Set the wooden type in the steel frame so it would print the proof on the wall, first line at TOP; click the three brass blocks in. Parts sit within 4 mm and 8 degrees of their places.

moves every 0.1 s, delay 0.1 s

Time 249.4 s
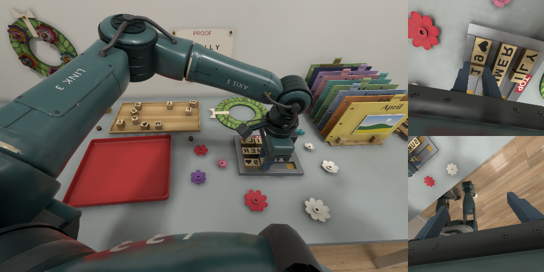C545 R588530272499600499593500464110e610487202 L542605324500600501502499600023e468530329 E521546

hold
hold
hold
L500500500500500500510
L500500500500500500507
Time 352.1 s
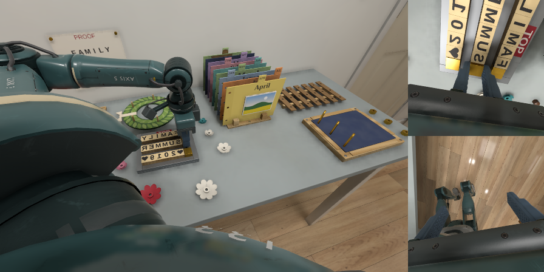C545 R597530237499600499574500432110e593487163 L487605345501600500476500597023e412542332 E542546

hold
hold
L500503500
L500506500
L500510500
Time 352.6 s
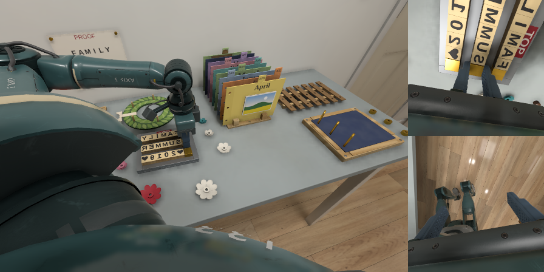C545 R597530237499600500574500432110e593487163 L487605345502600501476499597023e412542332 E542546

L500514500
L500517500
L500518500
hold
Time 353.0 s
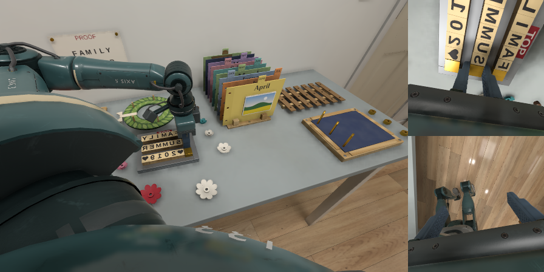C545 R597531237499600500574500432110e593487164 L487606346502600501476500597024e412543333 E542546

hold
L500511500
L500505500
L500501500
L500499500
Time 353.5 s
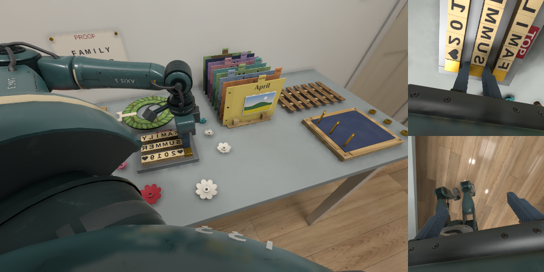C545 R597530237499600499574500432110e593487163 L487606345502600501476500597023e411542332 E542546

hold
L500498500
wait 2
L500499500500500500510
L500499500500500500507
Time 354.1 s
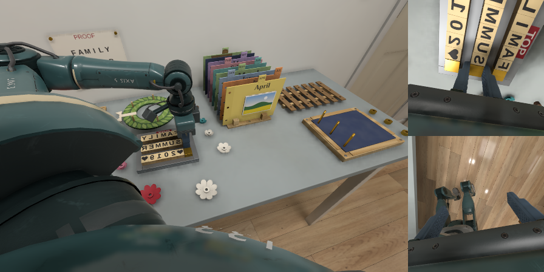C546 R597530237499600499574500432110e593486163 L487606345502600501476500597023e411542331 E542546

hold
hold
L500500500
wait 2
L500493500
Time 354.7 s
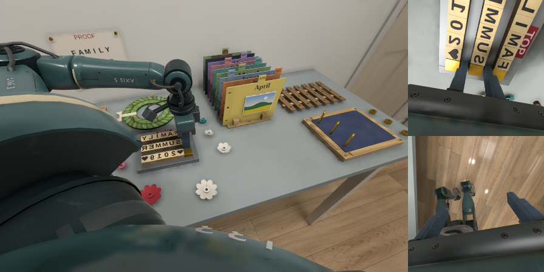C545 R597530237499600499574500432110e593486163 L487605345502600501476500597030e411542332 E542546

L500482500
L500461500
L498442500500500500525
L492439500
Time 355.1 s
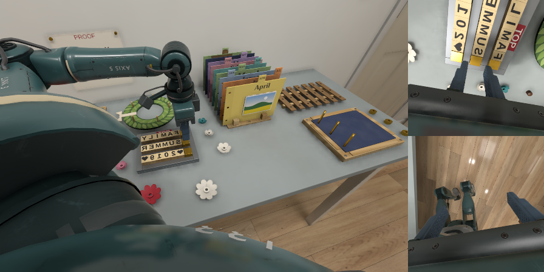C545 R597530237499600499574500432110e593487163 L486589345502600501476499597034e411540331 E542546

L485447499500500501540
L478467499499500501537
L476486499
L482496499
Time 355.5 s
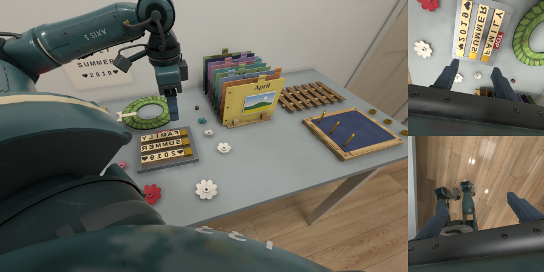C545 R597530237499600499574500432110e593487163 L478573345502600501476500597070e406538327 E542546

L490500499
hold
hold
hold
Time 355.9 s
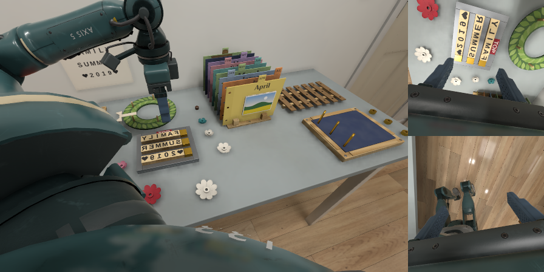C545 R597530237499600499574500432110e593487163 L475573344501600500476500597080e404537324 E542546

hold
hold
hold
hold
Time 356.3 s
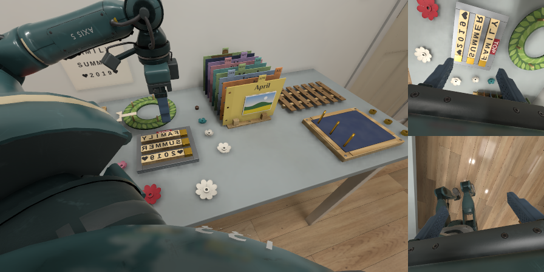C545 R597530237499600499574500432110e593487163 L475573344501600500476500597080e404537325 E542546

hold
hold
hold
hold
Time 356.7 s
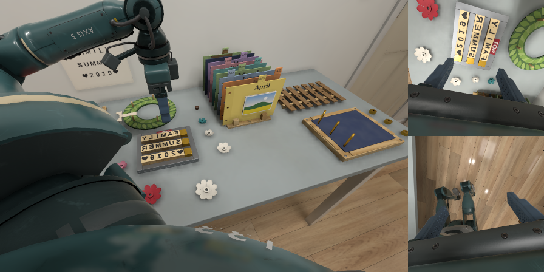C545 R597530237499600499574500432110e593487163 L475573344501600500476500597080e404537325 E542546

done
